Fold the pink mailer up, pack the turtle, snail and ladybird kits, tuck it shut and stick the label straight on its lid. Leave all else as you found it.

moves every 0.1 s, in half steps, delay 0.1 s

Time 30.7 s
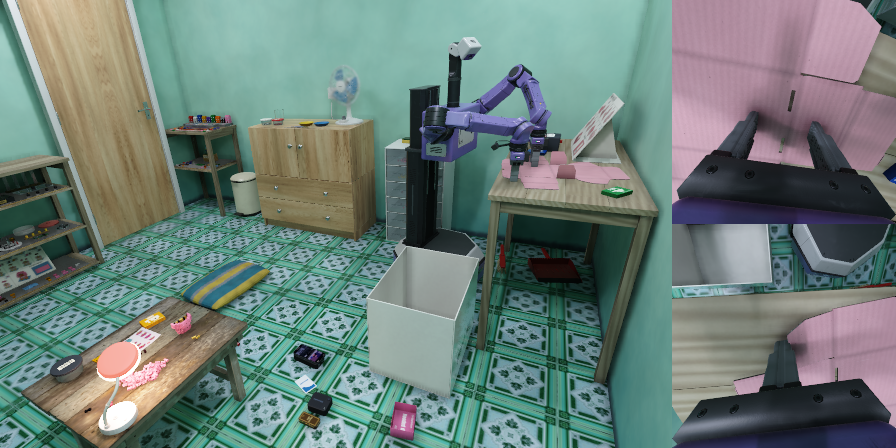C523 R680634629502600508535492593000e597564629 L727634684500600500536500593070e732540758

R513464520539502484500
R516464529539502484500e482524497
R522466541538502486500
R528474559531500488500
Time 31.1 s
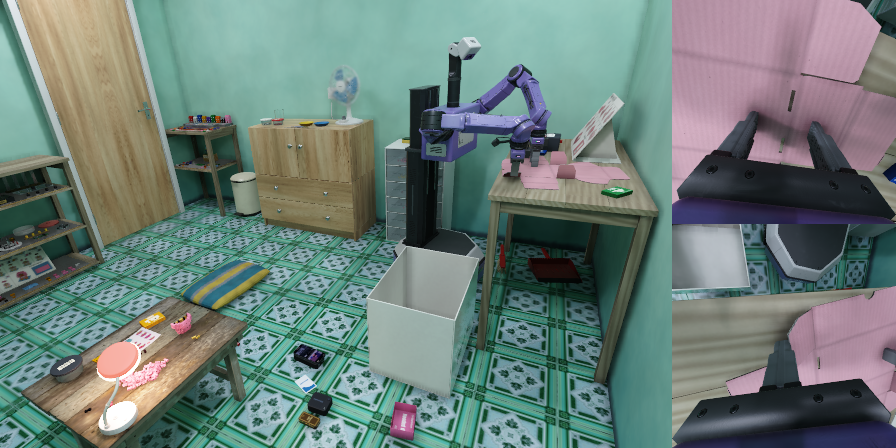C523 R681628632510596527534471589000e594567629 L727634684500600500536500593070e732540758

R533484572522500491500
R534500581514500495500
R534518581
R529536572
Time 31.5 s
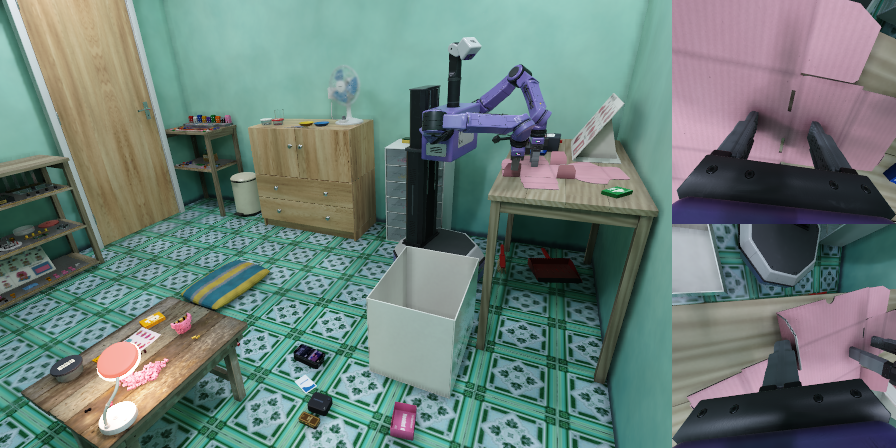C523 R686626644514591538533459585000e595567628 L727634684500600500536500593070e732540758

R524544558
R516538539501500498500
R510520517
R495484484497500500500
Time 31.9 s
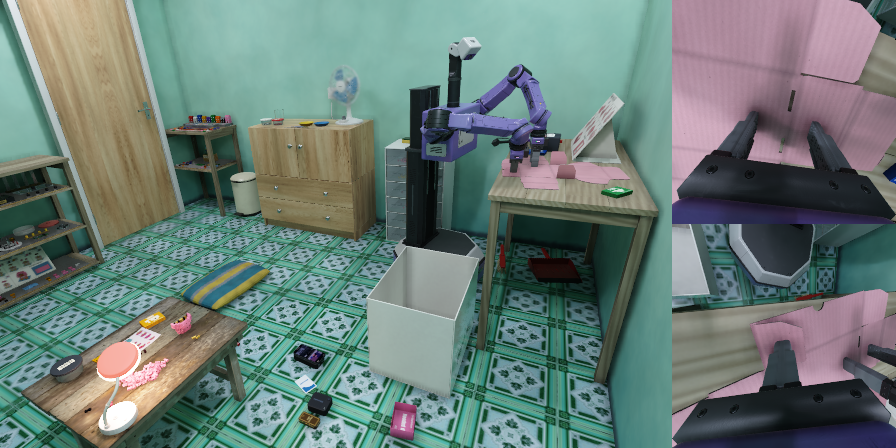C523 R689631653515591539533458585000e599566628 L727634684500600500536500593070e732540758

R486448449492500504500
R487430420478500509500e493478510
R503430410468500513525e520458513 L500510500500500500484
R542454421457500518500e566442515 L496480509
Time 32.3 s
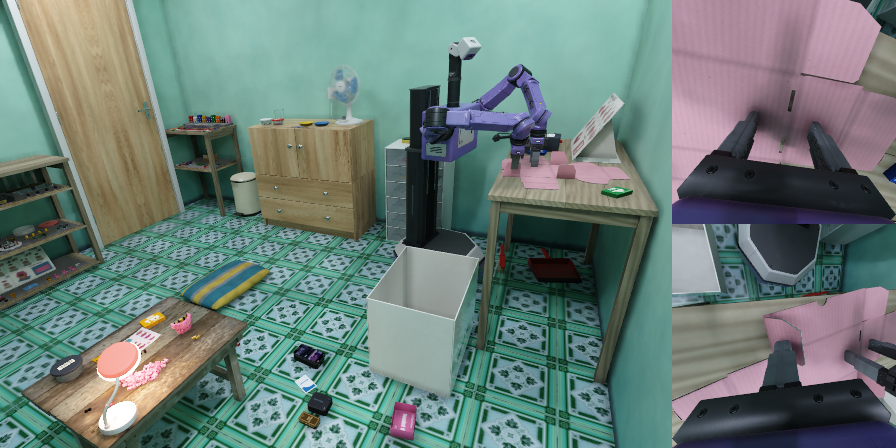C523 R687624646513593533534464587000e597565629 L727634684500600500536500593070e732540758

R578480443454500518540 L490448523500500500465
R603510473457500518536 L476438555
R610534493462500514518 L459446587500500500480
R590562503473500510500 L445466609e486452595
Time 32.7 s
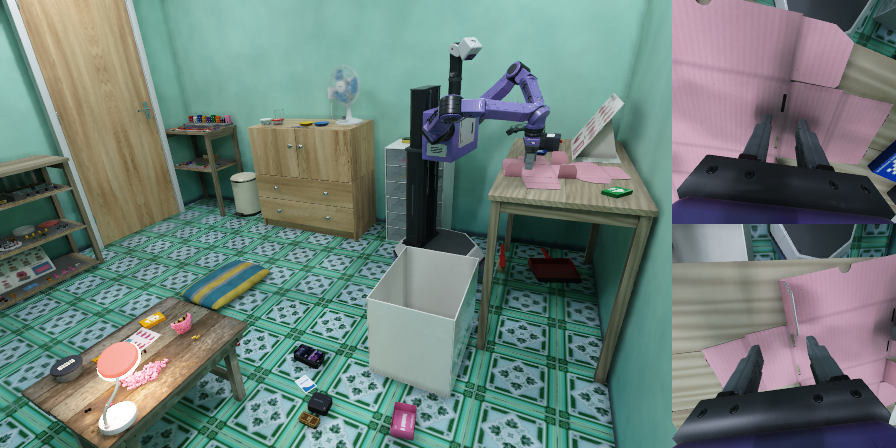C523 R699621637503599511536489593070e611556631 L725628689500600500536500593021e731536762

R565582504481500506500 L442478614502500501485
R536582502e556524499 L442496607
R516566502 L447510593
R506540502 L462514564
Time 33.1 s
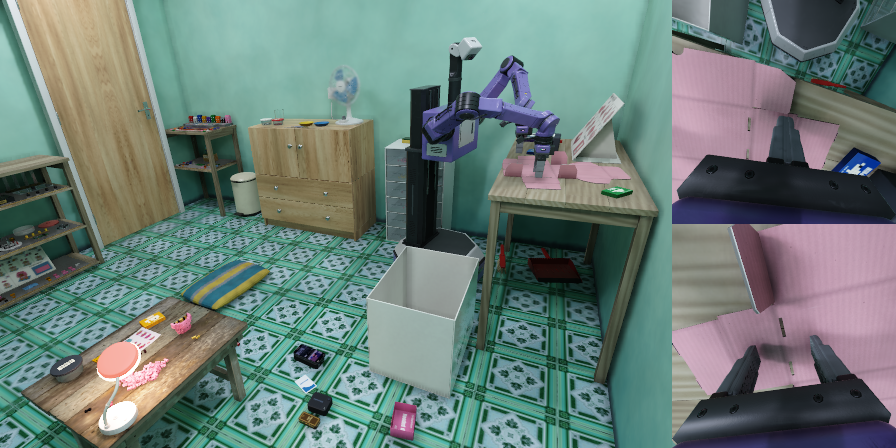C523 R709633637499600501536500593070e628555634 L716625706500600500536500593000e728529777

hold
L493506512
hold
R502518501
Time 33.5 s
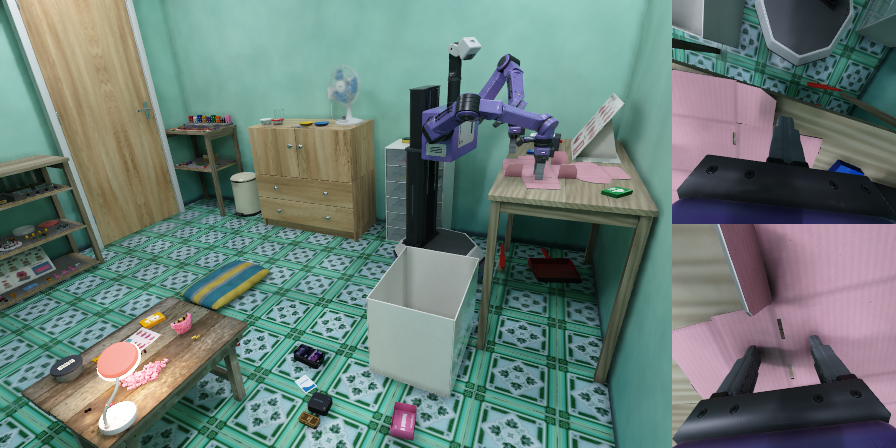C523 R709634637500600500536500593070e629556634 L712626712500600500536500593000e727527782

hold
hold
L505530496500498500500
L508554496
L508560496e509512464
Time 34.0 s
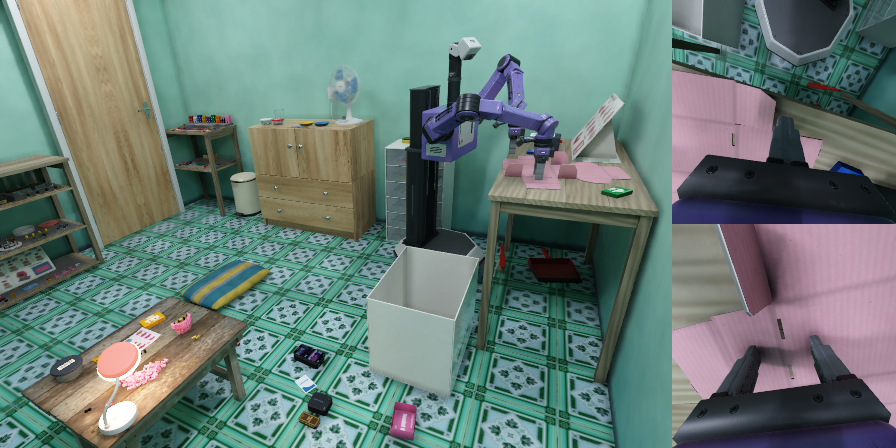C523 R709634637500600500536500593070e629556634 L712628712500600500535500594000e727527782

L505544496e510510473
L500526493e506508482
L498512489
L498506483
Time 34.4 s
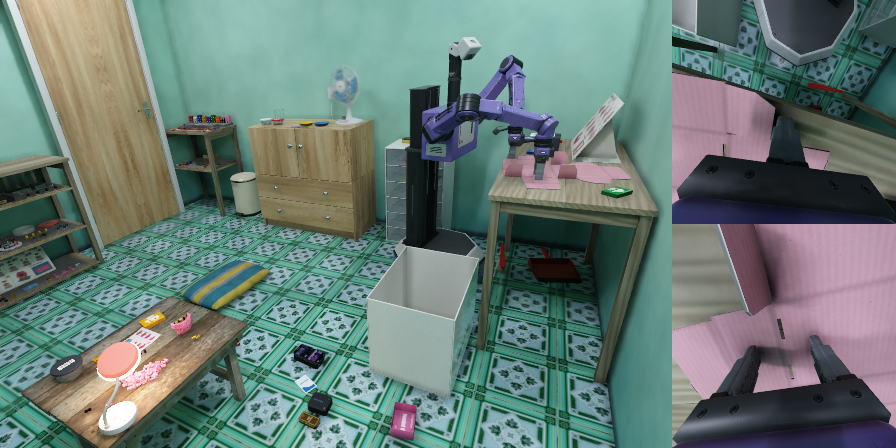C523 R709634637500600500536500593070e629556634 L713635712500600500535500594000e728529777

L496502482
L498498486493498502500
L498492489485498506500
L498482489474500511500
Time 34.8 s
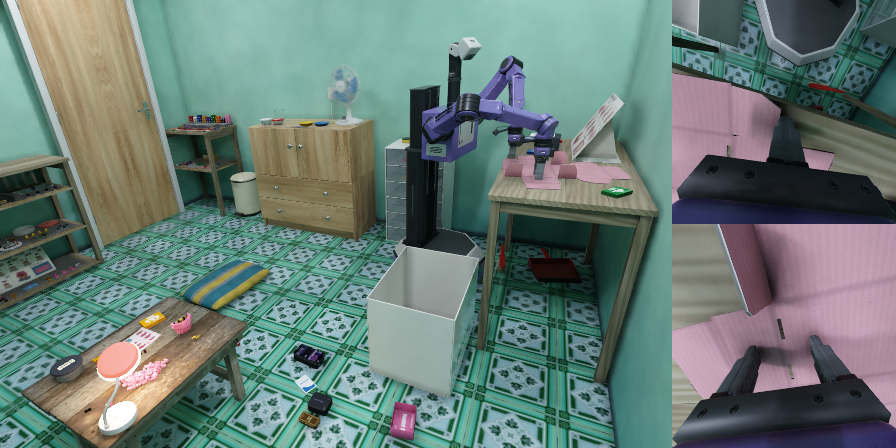C523 R709634637500600500536500593070e629556634 L712635710500600499535501594000e728529775

L500474487468500513500
L496468482462500514500
L495464476461500516500
L491462466461500516500e529516562
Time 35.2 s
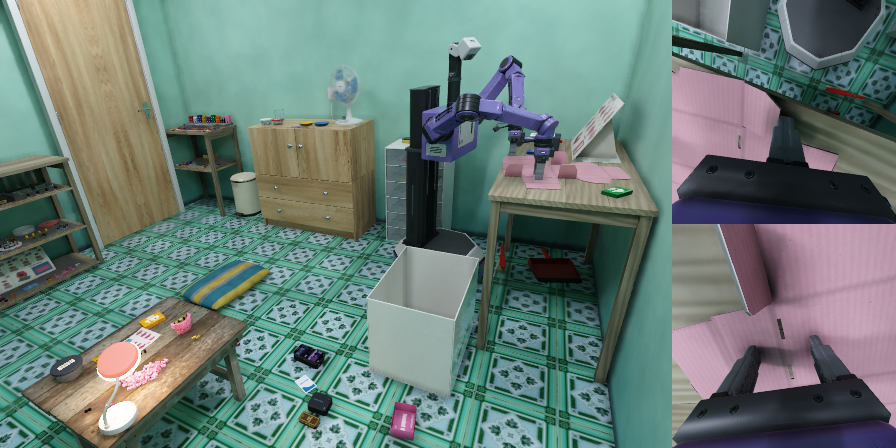C523 R709634637500600500536500593070e629556634 L712631709494598482534519592000e730530784

L486464455464500515500e526518542
L480472437470500510500e516512502
L475484424480500507500e504504465
L471500416
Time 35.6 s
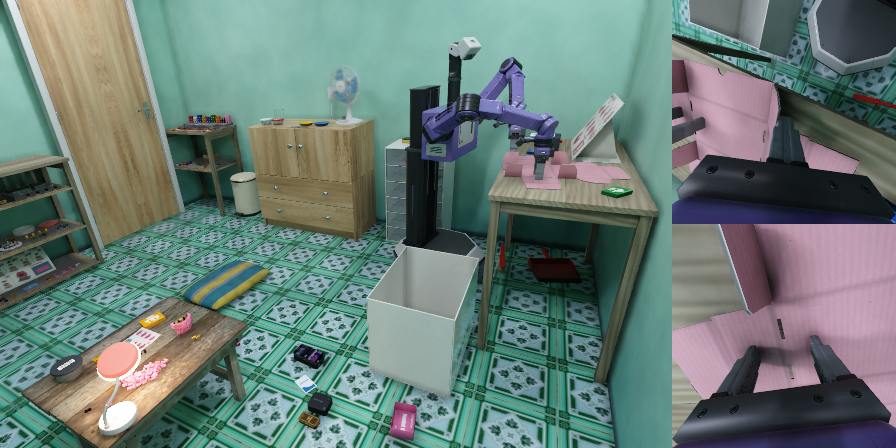C523 R709634637500600500536500593070e629556634 L709625702487592464532538587000e734532792

L471520416493502502500
L474536425
L478544439
L487536458499500502500
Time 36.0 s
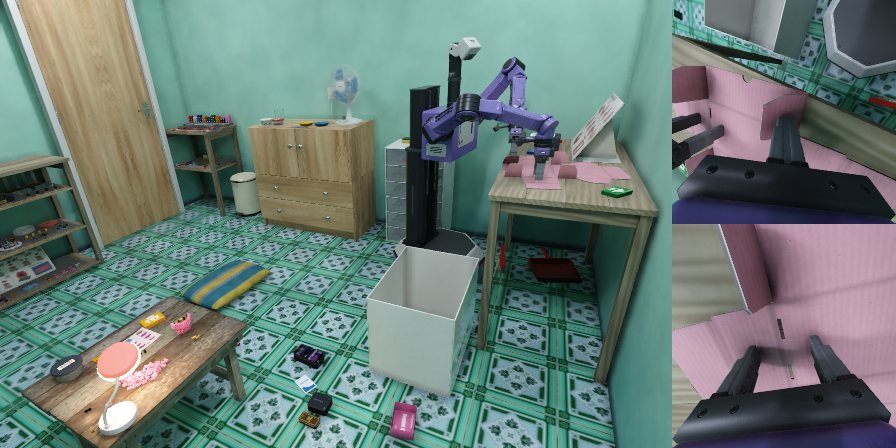C523 R709634637500600500536500593070e629556634 L705628689486591461532542585000e732532779

L494520478
L509480512503500500500
R503512500500500500489 L519444542508500496510
R512476497500498500500 L525426559515498486508e493476580
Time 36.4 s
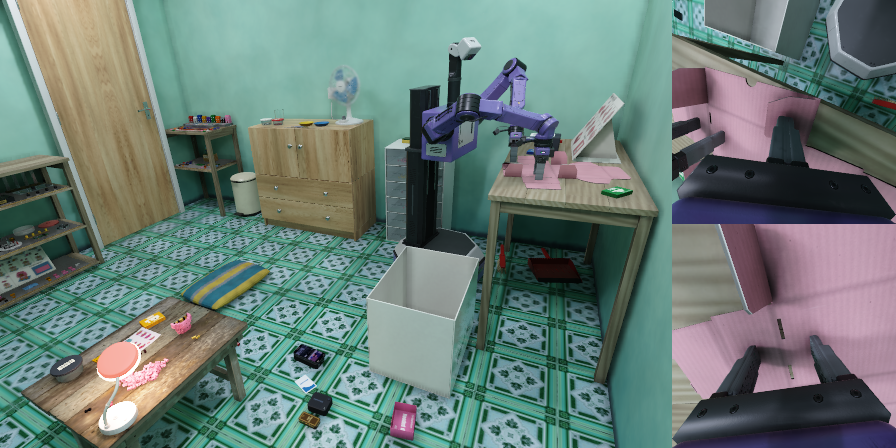C523 R709634637500600500536500593070e629556634 L704630687486591461532541585000e731532773

R524434491500496500480 L525428564522496477517e466466565
R544398475500496500500 L518446549523494462500e437456527
R556388462502498501496 L509464534522492451523e418454496
R579412449502500504500 L506480519518492443500e411458468
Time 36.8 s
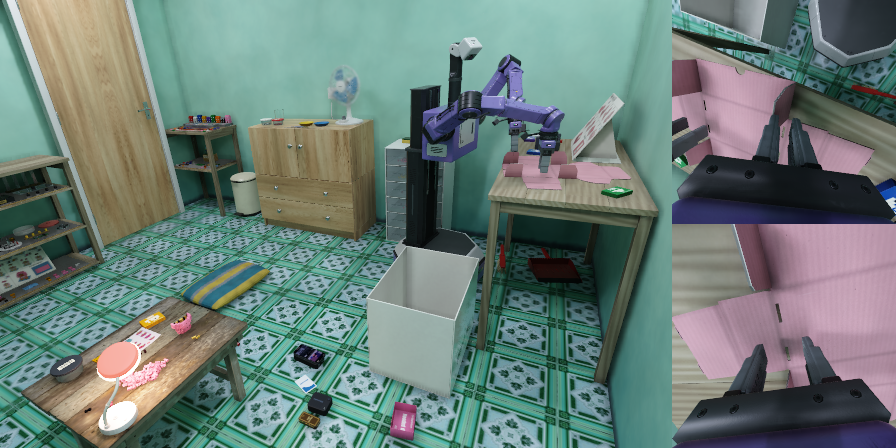C523 R714625635500600500535500594046e630554635 L707619696499596471535528590029e727528783

R599448442503500510496 L504488508516490439513e412468454
R601476446503500510500 L505492504512492444500e423478452
R592492457503500510500 L503494502509494452500e435486456
R580496463502500507500 L500492503507494458500e447492460
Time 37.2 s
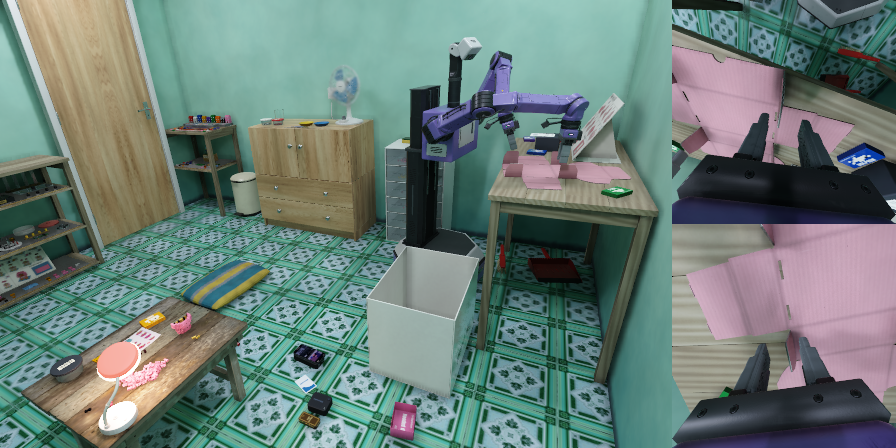C523 R728615626495600502535500594042e646556642 L708617697530593480536509593042e714522778

R563500473501498506500 L499494502504496468500e460496467
L498496499503498480500
L500500500
R507502498500500500500
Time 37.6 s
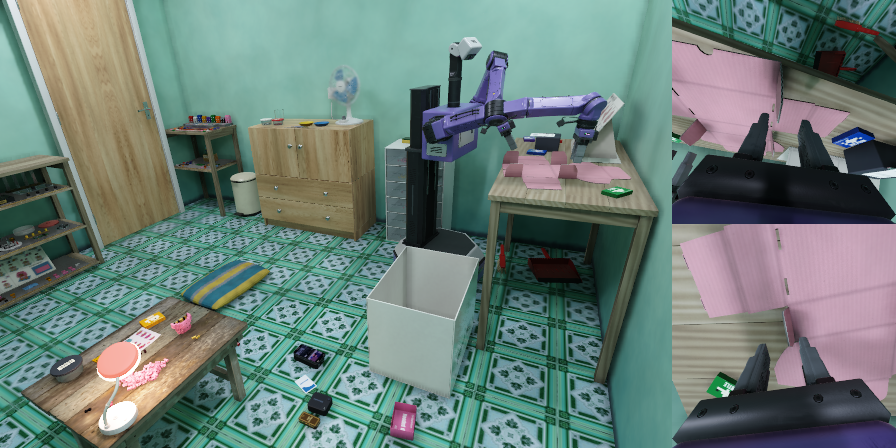C523 R737615622492600503534500594042e663566650 L708616697546587483535500594042e707521772

hold
hold
hold
R500500500 L500500500
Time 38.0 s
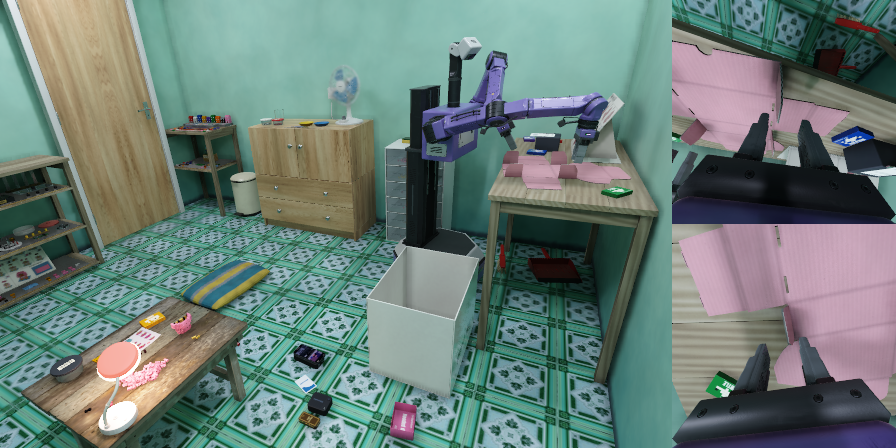C523 R738615622492600503534500594042e665567652 L708616697547587483535500594042e706521772

hold
hold
L499500502
L499498502
hold
hold
L499500502
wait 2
R498522503 L497520498e512510481
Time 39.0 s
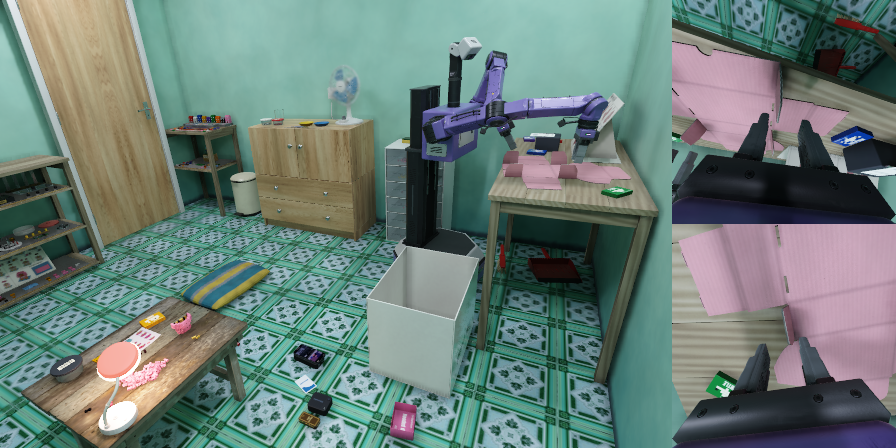C523 R738615622492600503534500594042e665567651 L708616698547587483535500594042e706521772

R498544506 L496542495500498500500e522518464
R496562505 L496558492e530526450
R498564506500498500492 L496562489500498500492e531528446
R501548516 L492544484e520524453
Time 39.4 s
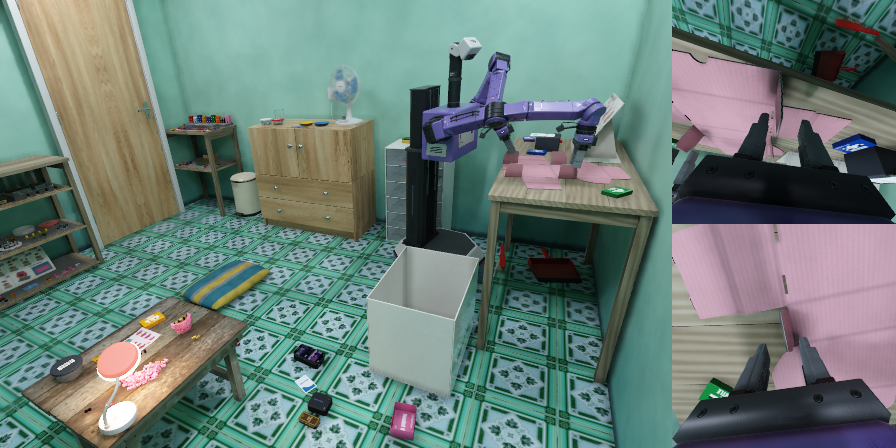C523 R737622622492600503534500594042e663568650 L707622697547587483534500594042e708523768

R505526524 L488526479
R504510521500500500496 L490508480
R503502512500500500492 L494502488500500500492
R501500506500500500492
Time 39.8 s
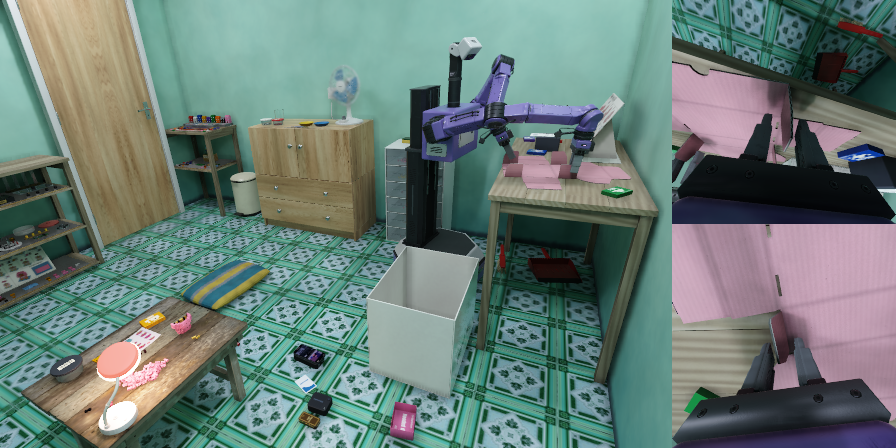C523 R738627625492600503534500594026e662568648 L706626694547587483534500594026e710526761

R500500503500500500492 L498500499500500500492
R502500501500500500492
R500500500500500500492 L500500500500500500492
R500500500500500500494
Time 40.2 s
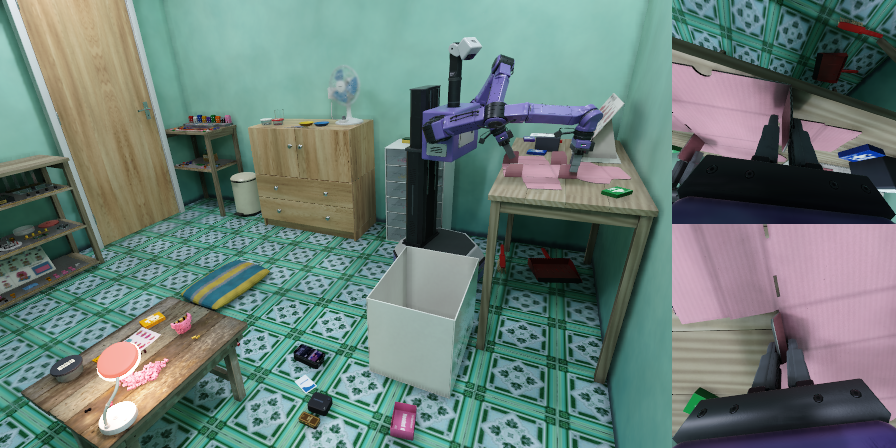C523 R738627626492600503534500594010e662568649 L705626694547587483534500594010e710526761

R500500500500500500496 L500500500500500500496
R500500500500500500497
L500500500500500500497
hold
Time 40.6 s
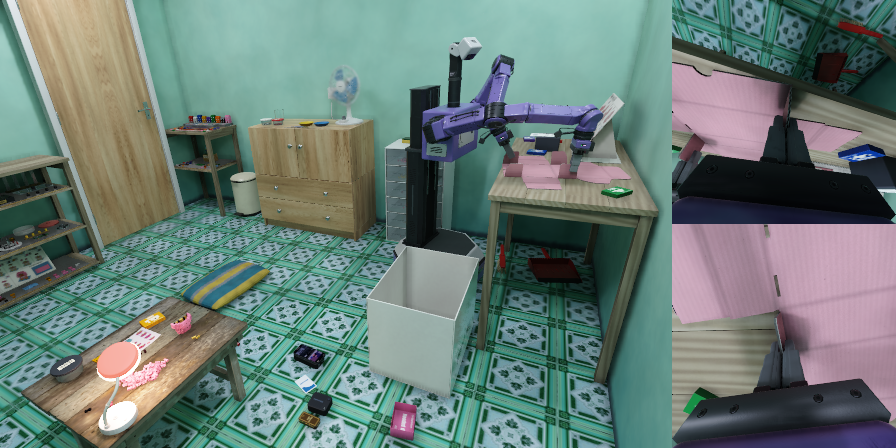C523 R738627626492600503534500594006e662568649 L706626694547587484534500594007e710526761

L500500500500502503500
R498500499 L505496496505502516500
L509492492512500534500
R498500496 L513488490517500550500e610544520
R496500495 L516488489521500556500e617556521
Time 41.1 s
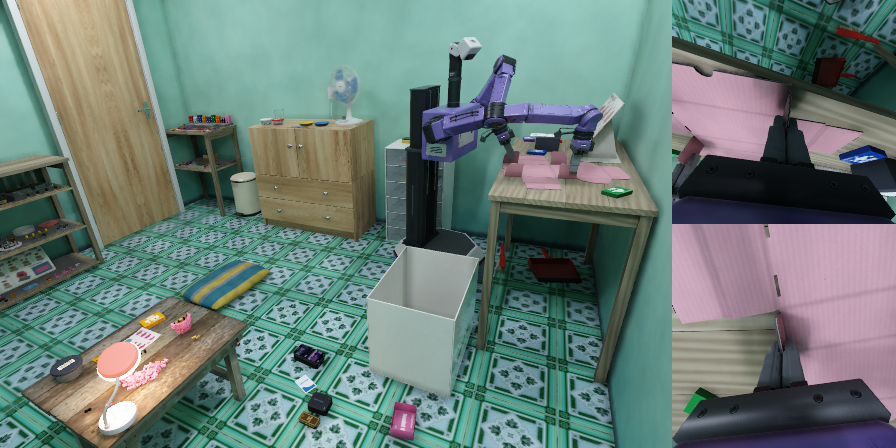C523 R738627626492600503534500594006e662568649 L706626693541590485534500594006e715527762

R496500495 L517492488519500557500e609564515
R495500494 L517494488519500557500e594568508
R495500494 L518496486521500558500e583570503
R495500494 L518496486521500558500e574572495
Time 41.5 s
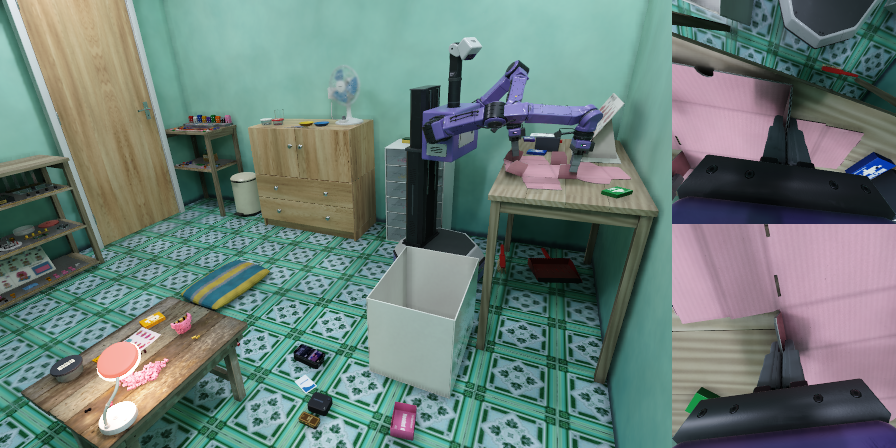C523 R737627625492600503534500594006e662568648 L708624691512599496534500594007e732536764

R495500496 L518498486521500558500e563574490
R495500496 L518500486521498558500
R494500495 L518504486521498558500
R495500494 L518504486521498558500
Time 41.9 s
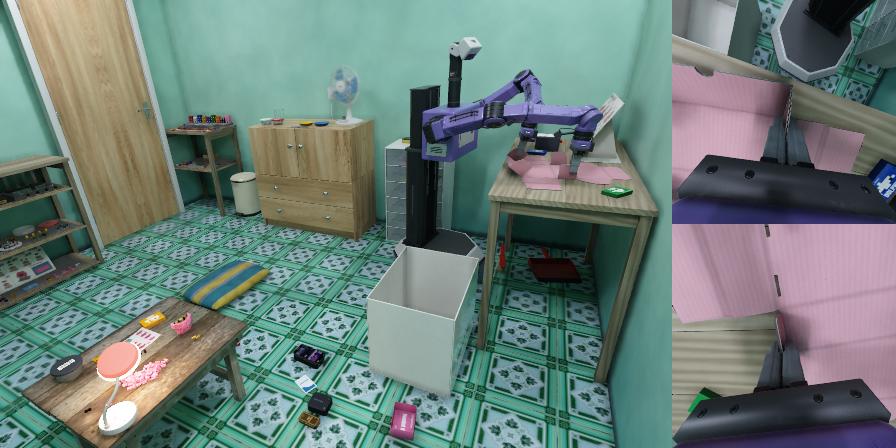C523 R737627624492600503534500594006e661568648 L711623689480598508535500594007e743548763

R495500494 L516506485521500558500
R496500495 L515508486519500554514
L510508490514500541500
hold
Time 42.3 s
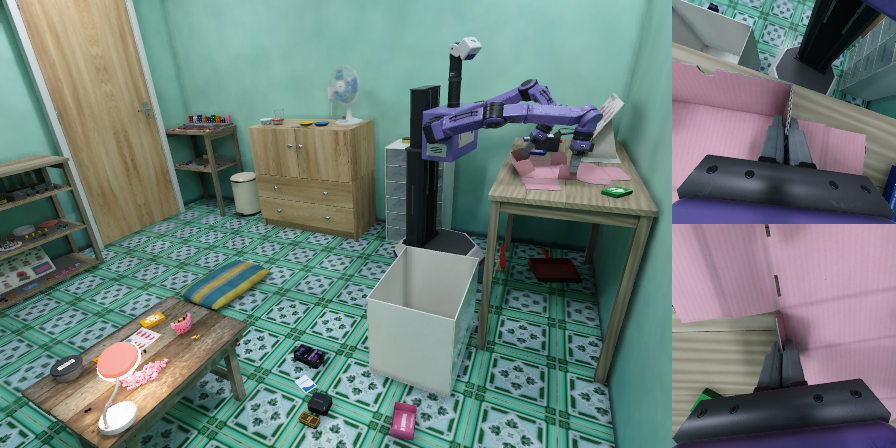C523 R736627623492600503534500594006e661567647 L714624687450585518534500594021e748559759

hold
R497500500 L503492500500500500509e503504502
L524462495495500484500e494476511
R497498500500500497500 L553428490488500469507e484450518
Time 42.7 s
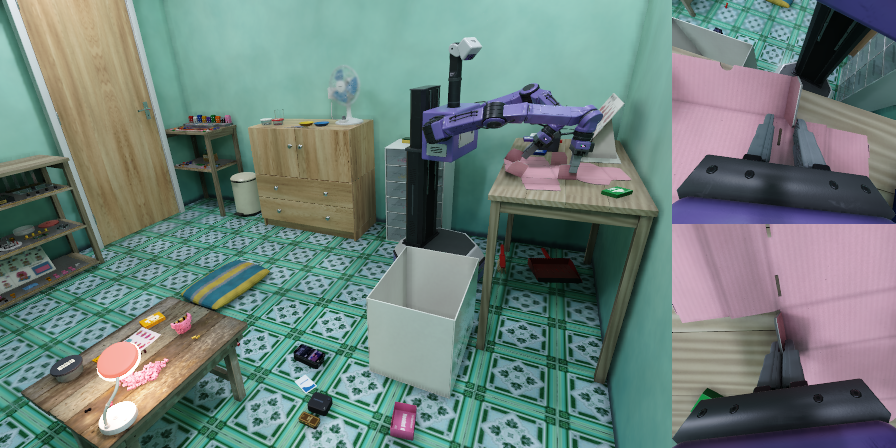C523 R736627623492600503534500594006e661568647 L715624686442579521534500594030e748563757

R494494501494500485500 L580410483484500455500e476434519
R489486502488500469500 L600414477482498451504e474440515
R484482505484500458500 L620440470483500450500e478460503
R480480507482500451500 L630470467485500454500e485482494
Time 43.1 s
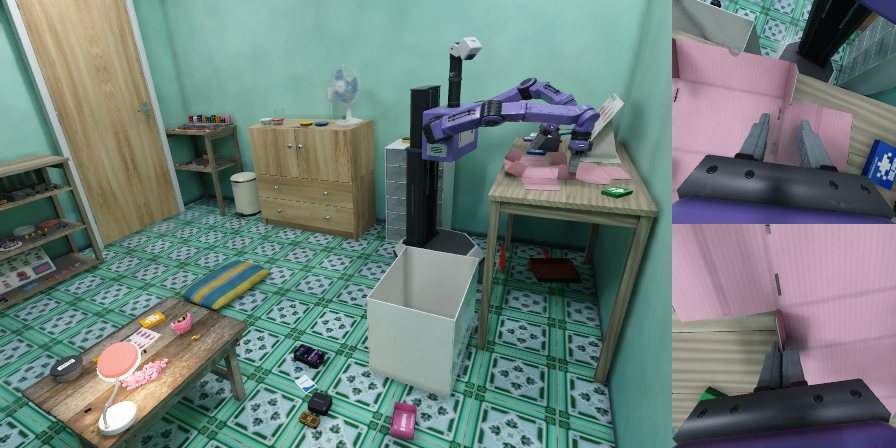C523 R735626623498600500534500594006e655564644 L726613684459590515534500594041e746555760

R480480510483500450500 L614506468487500460500e494500488
R479482512484500448500 L585536477490500470500e504512491
R478484513484498448500e382480467 L545558484
R476486512482498447500e388490473 L514566491496500492492
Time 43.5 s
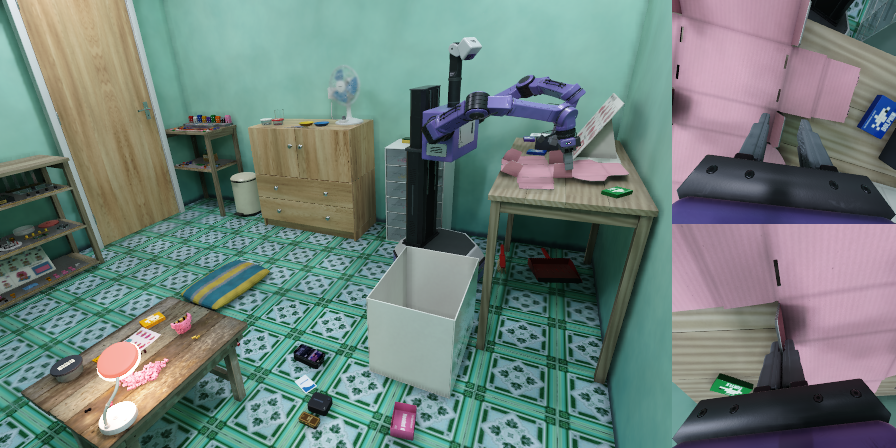C523 R732623623524597490535501594006e636555637 L744611679480598507534500594041e744553758

R476488512481498448500e396498479 L495552486
R478490513482498451500 L490532480
R483494512489498464500
R490496510 L496504489500500500492
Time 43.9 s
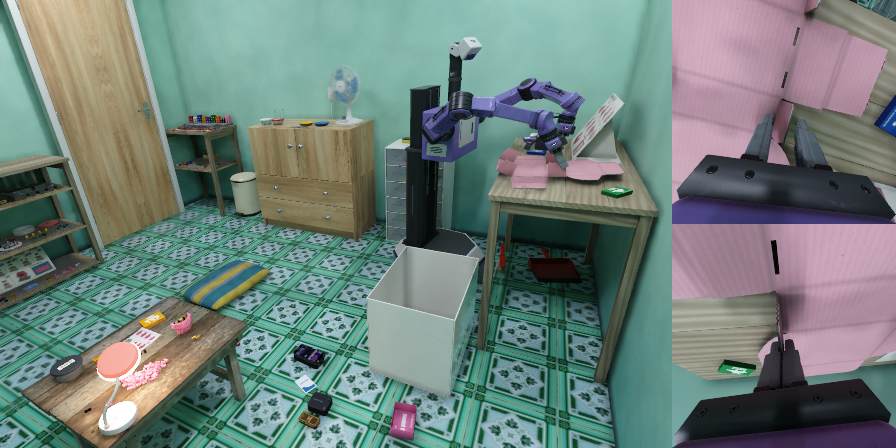C523 R728621625550584481535501594006e619554633 L745619677483598506534500594033e745557757

hold
L500500500500500500492
R500500500498500499500 L500500500
L498500499500500500493
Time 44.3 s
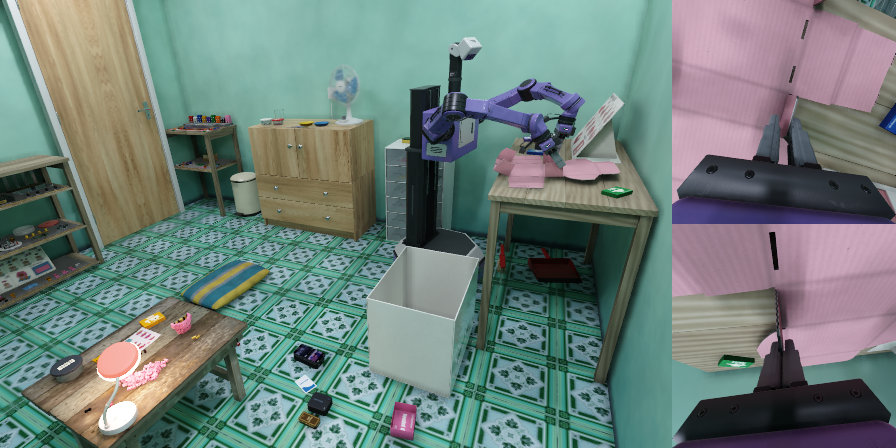C523 R727621626557579480534500594006e615554632 L744620676483598506534500594017e745557755

hold
L500500500500500500497
hold
L502500501500500500497
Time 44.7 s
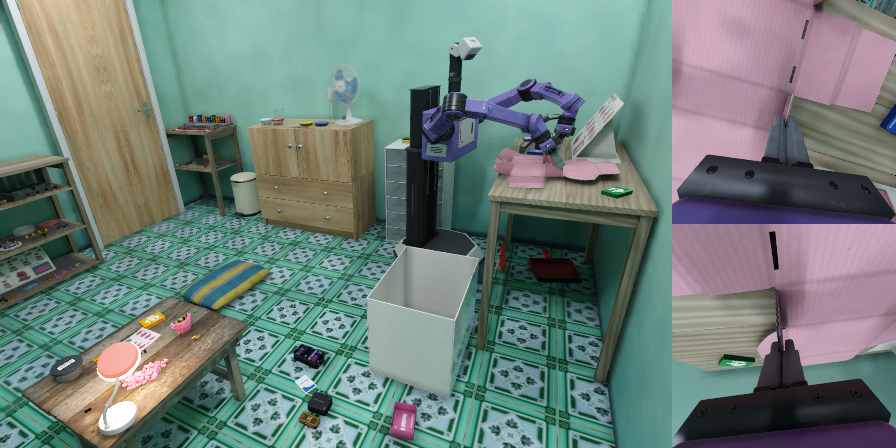C523 R727621626558579479534500594006e615554632 L744620675483598506534500594004e745557755

hold
hold
hold
R496500495500500500530
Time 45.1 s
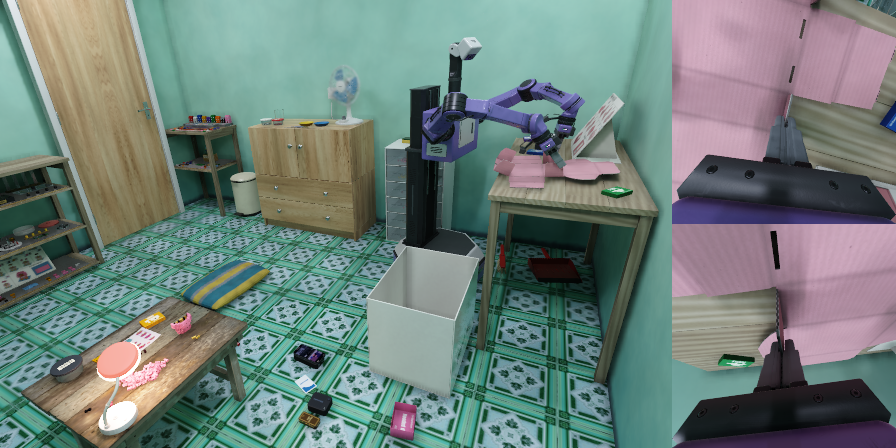C523 R727621626558579479534500594006e615554632 L744620676483598507537500593003e745557755

R489494492500500500540
R462464494499496502540
R435432503495488506518
R411420515482466517500
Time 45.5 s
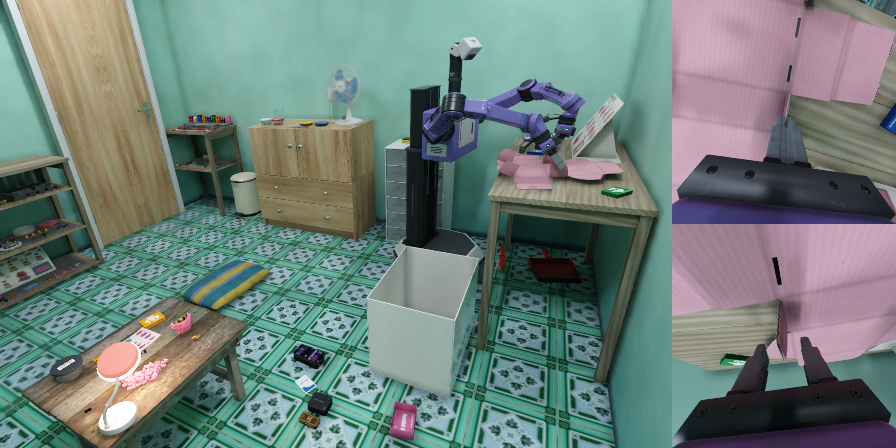C523 R726620625558579479534500594046e612554632 L744620676483598506535500594002e745557755

R401430525471440528503e410516503 L497498500498500496500
R397446530462420537500e422524501 L492498504495500484500
R399458531458410543508e434526501 L486498505488500469500
R403470532458404543500 L478498509484500458500
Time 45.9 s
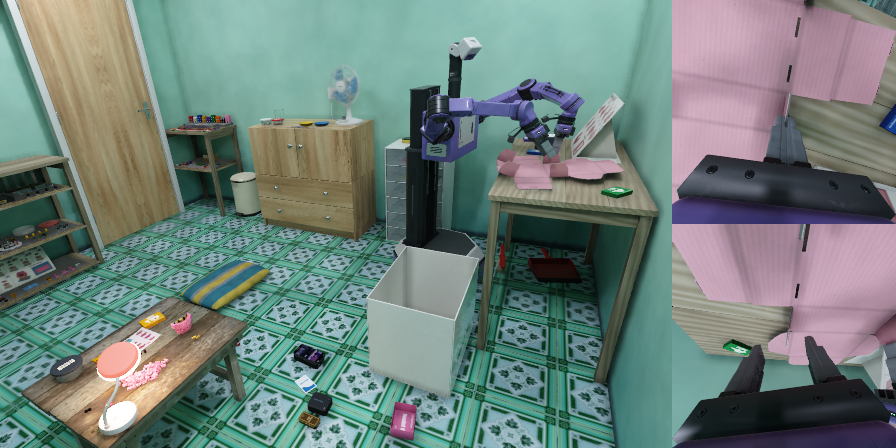C523 R711608628553583483508515599057e598556633 L744620676485599505534500594002e745557756

R409482534456402542511 L476498509483500452500
R419500534457400538500 L474500511482500451500
R432518534458398536514 L476504509482502451500
R442532534460396533500 L476508509483502452500e459448512
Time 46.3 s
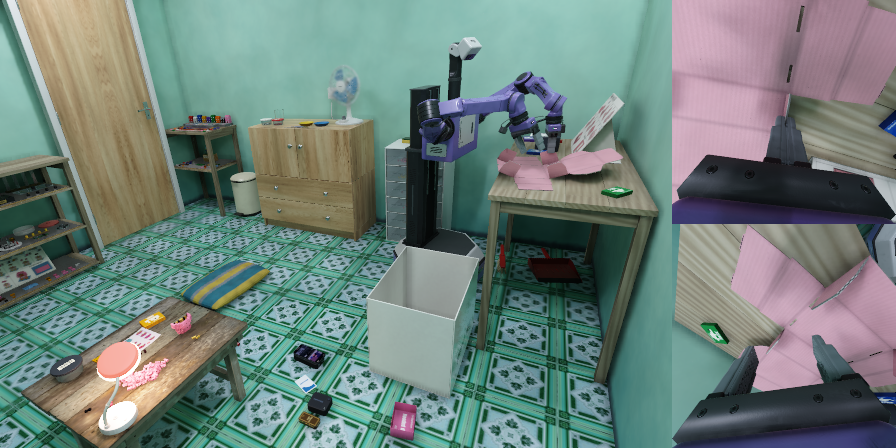C523 R696604633541590487454533582076e590559633 L741619677509600497533500594002e741548761

R452538534464400531500 L476514509484502451500e454452501
R466532525476428522500 L476518509485500454500e446456492
R483520512486458512500 L476524509485500454500e438458483
L476530509486502455500e431464475
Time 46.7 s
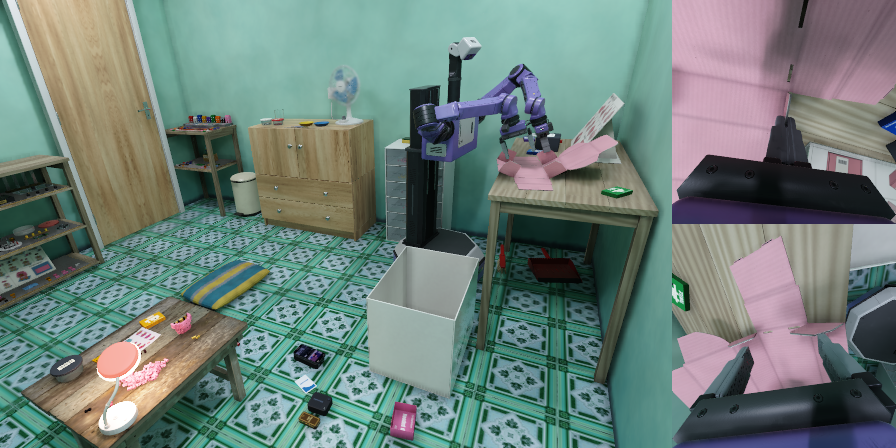C523 R688609638533594488415535539090e587563632 L737618678536592486534501594002e734538762

R501504498 L478536509487502458500e428472469
L486536505492502471500
L495536504
hold
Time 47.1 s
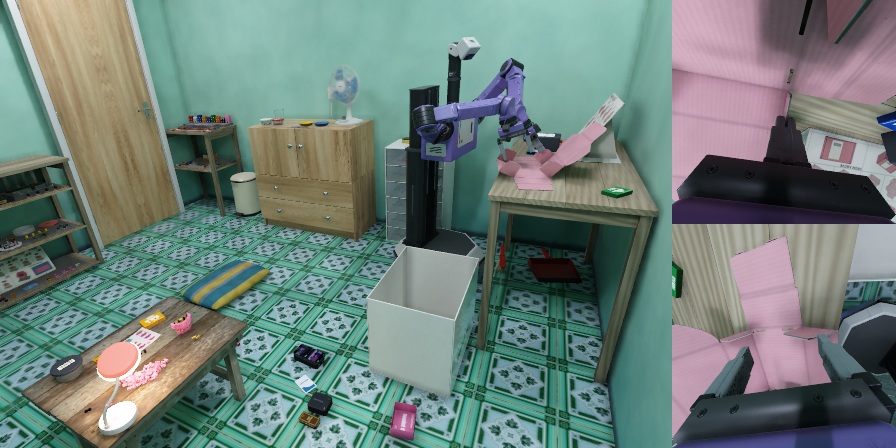C523 R686610639532594488411534531090e586564632 L733618680560577478534501594002e721532759

hold
hold
hold
hold
hold
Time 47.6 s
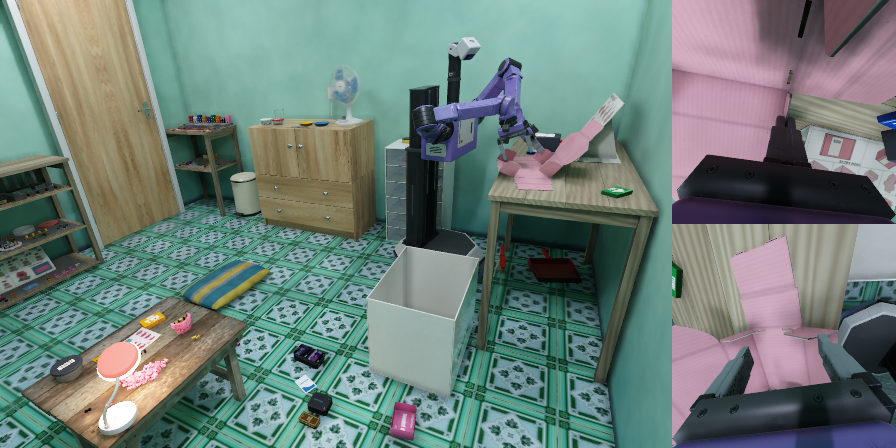C523 R686610639532594488412534531090e586564632 L732618680562575477534501594002e720531759

R508502493
hold
hold
hold
hold
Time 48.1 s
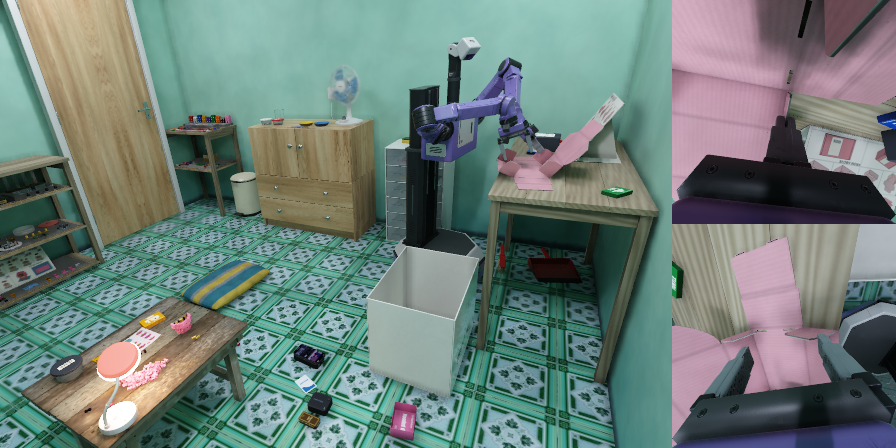C523 R686610639532594488412534531090e587564632 L732618680562575477534501594002e719531759

R493526500 L480546507
R482546504 L459554514504498508500
R478560506 L456556515
R486554502 L470548510
R505530496
